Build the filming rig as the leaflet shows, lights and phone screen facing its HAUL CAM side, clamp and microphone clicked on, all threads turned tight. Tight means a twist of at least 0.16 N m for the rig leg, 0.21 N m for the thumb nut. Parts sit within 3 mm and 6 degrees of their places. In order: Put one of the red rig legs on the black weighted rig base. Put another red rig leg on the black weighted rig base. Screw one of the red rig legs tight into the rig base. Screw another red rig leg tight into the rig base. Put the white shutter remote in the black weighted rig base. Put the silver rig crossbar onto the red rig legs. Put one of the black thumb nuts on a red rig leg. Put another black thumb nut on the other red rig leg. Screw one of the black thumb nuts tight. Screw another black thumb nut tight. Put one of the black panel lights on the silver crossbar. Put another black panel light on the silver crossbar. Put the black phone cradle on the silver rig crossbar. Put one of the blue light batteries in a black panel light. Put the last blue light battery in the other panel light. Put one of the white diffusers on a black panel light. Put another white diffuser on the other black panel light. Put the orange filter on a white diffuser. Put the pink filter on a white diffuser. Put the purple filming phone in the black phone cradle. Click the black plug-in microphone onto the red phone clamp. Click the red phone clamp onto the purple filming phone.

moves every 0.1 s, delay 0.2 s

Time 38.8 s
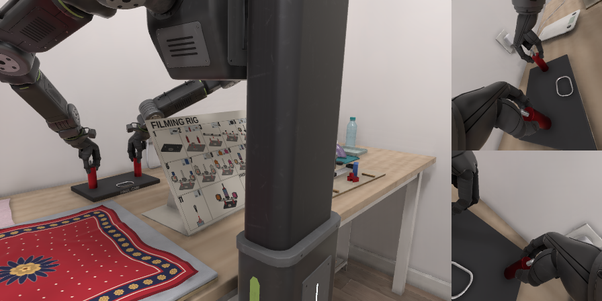C513 R418569515499600500435500576020t513524605i520555605m505558606r491536547l482535543e501491510 L391569484500600499485499401022t513480605i519446605m506446605r491464547l482465543e397487400

R503500500500526499500t500499500i500501500m500501500 L503500498t501500500i500501500m500499501
R503499499500499500500 L504500499501499500500t502503500i500500499m500497500
R503499499500474500500t500499500i500502500m500502500 L503500499500474501500t502503500i500499500m500497500
R502499499501458500500t500498500i500502500m500502500e521488518 L502499498500458501500t501503500i500498500m500497500
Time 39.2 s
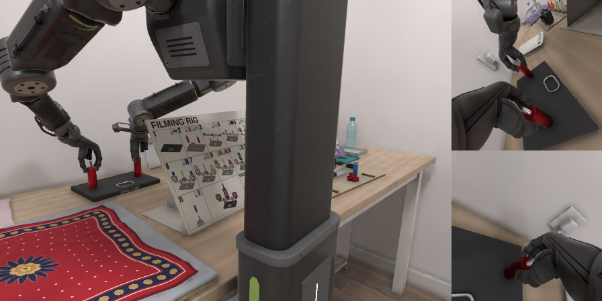C513 R418569516500600500467500595023t514523605i521557605m505559606r491536547l482535543e496494505 L390569485500600500449500414023t512480605i519444605m506446605r491464547l482465543e402494404

R502499499501455500500t500496500i500504500m500504500 L503498498501455500500t501503500i500497500m500496500
R501499499500458500500m500503500 L504498498502458499500t500501500i500497500m500496500r500500501l500500501e487473498
R501499500500461500500t500496500i500502500m500501500r500500501l500500501 L504499499501462498500i500497500r500500503l501502502e495489498
R501499500499461500500t499498500i499500500m500499499r500498505l500499504 L504499499501463498500t500499500r500501504l501502504e500508493
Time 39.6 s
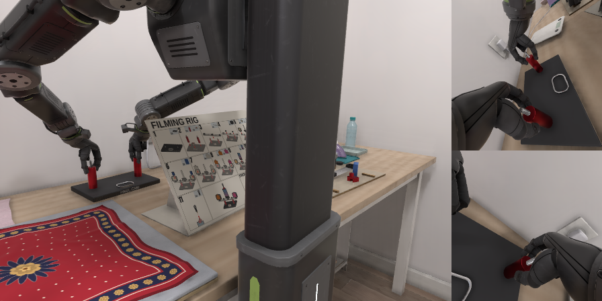C513 R419569515500600501432500573029t514520605i521560605m505563606r491536547l482535543e502490511 L390569485498600499489498401030t513484605i519442605m506442605r491464547l482465543e396487399

R501499499499460500500m500498499r500499504 L502498500501461500500m499499500r501503504l500501502
R501498498499459500500 L500498499501459501500r500502504l500500502
R501498498499460501500r500499503l500500501 L499498500502459501500i501500500r500501504l500499503
R500497501500464501500l500500501e481474499 L499498500501463501500t499499500r500500502
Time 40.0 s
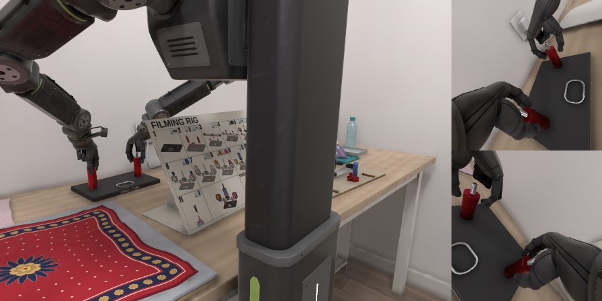C513 R419570515501600500407501537031t513517605i520561605m505562605r491535551l481534547e504485514 L392569484501600499531498405031t513483605i519439605m505439605r492466552l482467546e397490396

R499496503501469502500r500499503 L499499500501468501500r500500501l500500501
R498496502501473502500l501500501 L500499500500472501500r500500501l500500501
R500497499500474502500l501500501 L501500499500473501500
R501498498499474501500t500501500l501499502 L502499499500474501500t500499500l501501501
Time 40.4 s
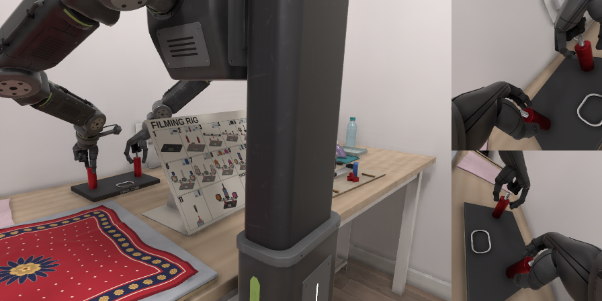C513 R419570516501600500400501497031t513517605i520561605m505561605r491533554l481534548e501480514 L391569485501600500566500425031t512482605i520439605m505439605r492467555l482466549e400495397

R502499500500465500500t500506500i500496500m500495500 L501499499500465500500t500494500i500505500m500504500e516507522
R501499500500452500500 L500500499499453500500
R501499498500453501500t500505500i500496500m500495500 L500500499499454500500t500495500i500505500m500504500
R501499497499467502500t500500499i500496501m500495500 L501500499499468501500t501500499i500504500m500504500
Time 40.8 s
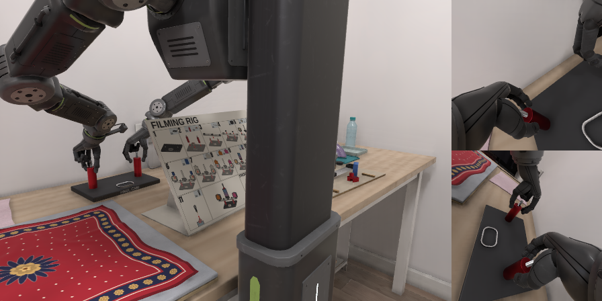C513 R419569516501600501406501465026t513520605i520559605m505559605r491533555l482533550e501491510 L391569485501600500588500452026t512480605i520442605m505441605r492467556l482467550e405498403

R501499498500498501500i500496500m500498500 L501499499500498501500m500502500
R501500499501530499500t499504499i500500499 L501499499500530501500t501493499i499501500m500501500r500500499
R501499498501545499500t499510498i500500499m500498499r500501499l500500499 L501499498500545500500t501489498i499502499m500502499r500500498l500500498e476490473
R502498497500544501500t500512498i499498499m500496498r500500497l500500498e518476521 L501499498500545500500t500491499i499501499r500500497
